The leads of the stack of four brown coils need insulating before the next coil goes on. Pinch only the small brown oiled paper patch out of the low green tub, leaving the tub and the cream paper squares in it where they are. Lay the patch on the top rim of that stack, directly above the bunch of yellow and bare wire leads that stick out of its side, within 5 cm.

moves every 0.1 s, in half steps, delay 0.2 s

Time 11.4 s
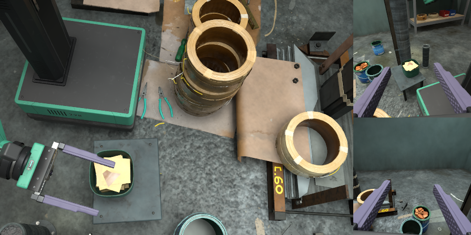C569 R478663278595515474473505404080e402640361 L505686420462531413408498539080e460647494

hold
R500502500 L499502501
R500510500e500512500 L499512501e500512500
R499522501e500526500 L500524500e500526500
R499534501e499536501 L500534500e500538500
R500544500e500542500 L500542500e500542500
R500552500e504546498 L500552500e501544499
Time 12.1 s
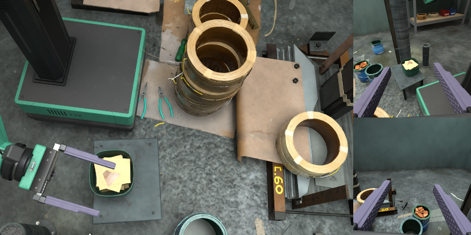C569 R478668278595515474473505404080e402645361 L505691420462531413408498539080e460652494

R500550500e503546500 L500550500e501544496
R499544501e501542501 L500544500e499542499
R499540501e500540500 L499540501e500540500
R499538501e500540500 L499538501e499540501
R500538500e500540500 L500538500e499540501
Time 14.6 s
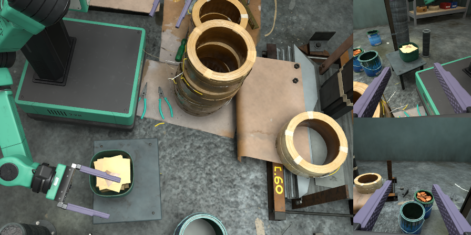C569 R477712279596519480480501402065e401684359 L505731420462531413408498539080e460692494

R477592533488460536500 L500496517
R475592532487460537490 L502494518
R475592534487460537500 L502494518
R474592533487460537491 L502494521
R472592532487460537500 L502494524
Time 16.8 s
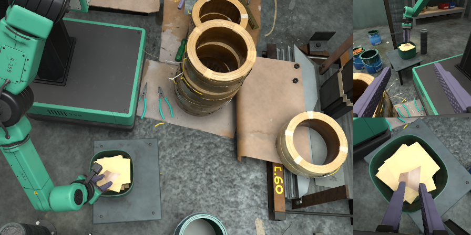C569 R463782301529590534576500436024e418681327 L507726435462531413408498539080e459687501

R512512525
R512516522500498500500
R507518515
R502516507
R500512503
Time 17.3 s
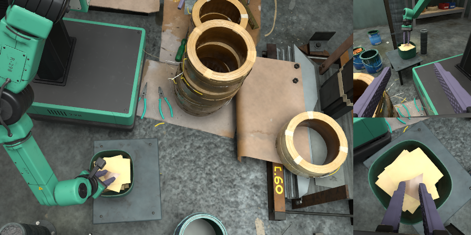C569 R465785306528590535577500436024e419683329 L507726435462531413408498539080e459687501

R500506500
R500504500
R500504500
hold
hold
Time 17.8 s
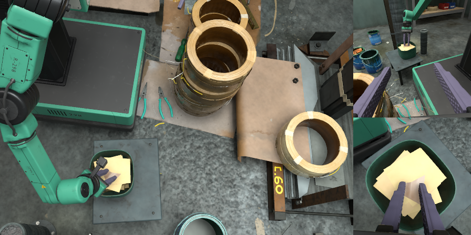C569 R465787306528589535577500436024e420684329 L507726435462531413408498539080e459687501

R500504500499500499490
R501504501499500499490
R501504501500500500490
R500504503499500501492
R500504503499500501492
R499504501500500500492
R499504501500500500493
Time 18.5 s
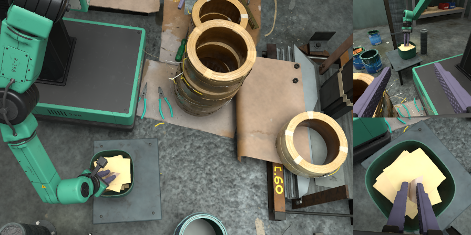C569 R466787306528590534577500436015e420684329 L507726435462531413408498539080e459687501

R499504501500500500500
R500504500500500500495
hold
R499504501
hold
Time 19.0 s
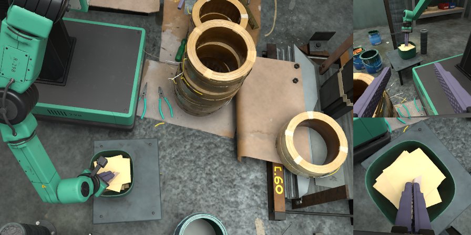C569 R466787306529590534577500436001e420684329 L507726435462531413408498539080e459687501

R499498501
R499488501
R500466503
R503438506e455470498
R506430511
R507442515
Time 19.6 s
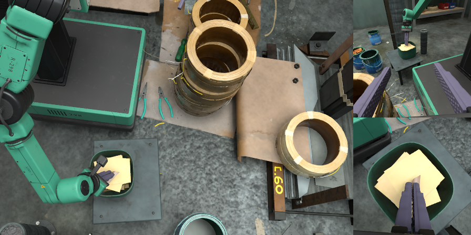C569 R466782307528590534577500436001e413679329 L507726435462531413408498539080e459687501

R507462513
R503482506
hold
hold
hold
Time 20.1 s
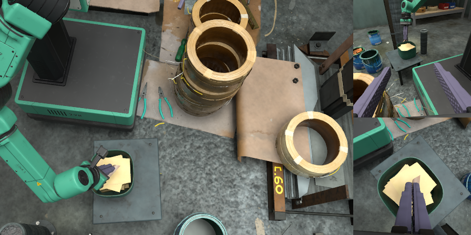C569 R467771309528590534577500436001e408675329 L507726435462531413408498539080e459687501

R510488518
R525474538500502500500
R538460559501504499500
R547450575
R550446584501504499500
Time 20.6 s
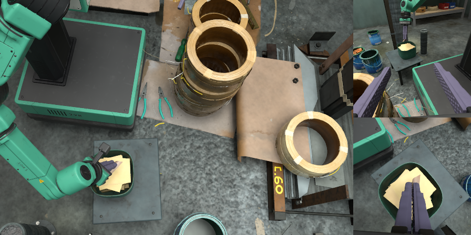C569 R471767314529590533576500435001e405672329 L507726435462531413408498539080e459687501

R551444585501504499500
R553446587504504498500e498494496
R556450587504504498500
R556456587503504497500
R556460589501504499500
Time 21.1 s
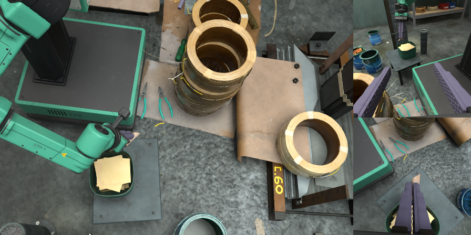C569 R485753337531589533574500432001e403668327 L507726435462531413408498539080e459687501

R556466592501504499500
R556472592501504499500e544542500
R557478594504504498500e550554512
R559482595504504498500e558560520
R560488593501504499500e563562533
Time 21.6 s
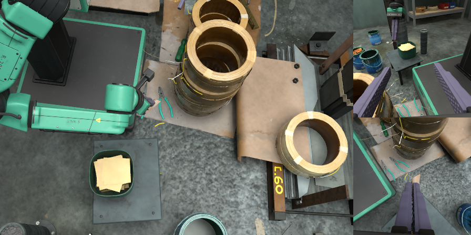C569 R501744361533589533571499429001e414677326 L507726435462531413408498539080e459687501

R559492595501504499500e566562547
R559496595501504499500e566558555
R559500595501504499500e568552562
R557504594501504499500e565542568
R556512592501504499500e561532569
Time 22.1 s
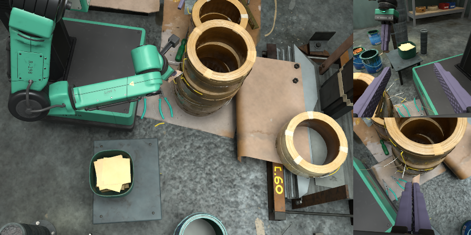C569 R517743387535588532568500427001e432693339 L507726435462531413408498539080e459687501

R547522581503504497500e551522563
R537532563e538514550
R522538541 L499498499
R512538525
R506530511
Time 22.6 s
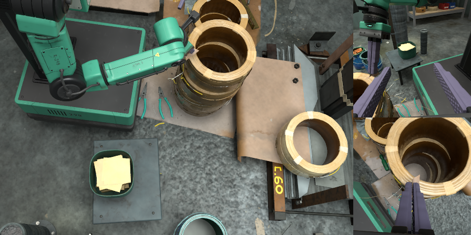C569 R531748407537587532566500425001e445699353 L507726435462531413408498539080e459687501

R500520503
R497510500
hold
hold
hold
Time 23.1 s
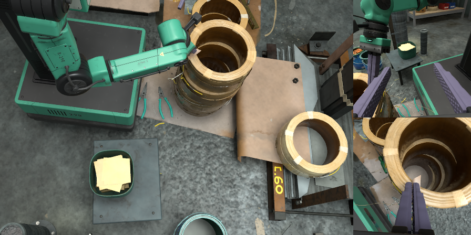C569 R532754410537587532566500425001e446699355 L507726435462531413408498539080e459687501

hold
hold
R499498499
hold
hold
R499498499500500500522
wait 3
R500496500
R500488500
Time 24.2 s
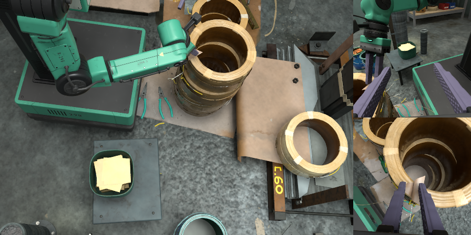C569 R532754410537587532566500425023e446699355 L507726435462531413408498539080e459687501

R499472499
R494448489
R490426476e494498483
R482422464e490496476
R479428452e487492468
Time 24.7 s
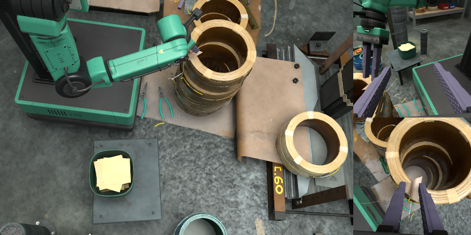C569 R531744407537587532566500425023e445699352 L507726435462531413408498539080e459687501

R481444454
R482460461
R490478476
hold
hold
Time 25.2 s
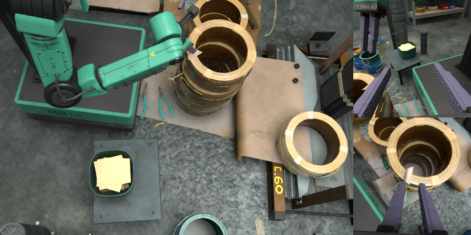C569 R526730397537587533566500425023e442697345 L507726435462531413408498539080e459687501

hold
hold
hold
hold
hold
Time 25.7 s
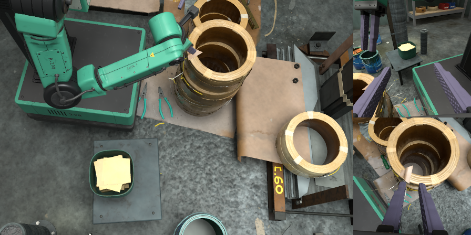C569 R526730397537587532566500425023e442697345 L507726435462531413408498539080e459687501

hold
hold
hold
hold
hold
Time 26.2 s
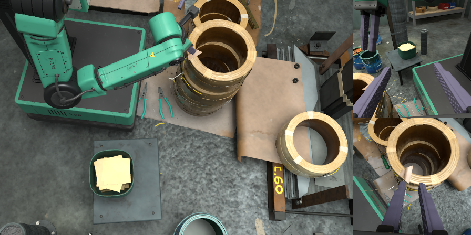C569 R526730397537587532566500425023e442697345 L507726435462531413408498539080e459687501

done
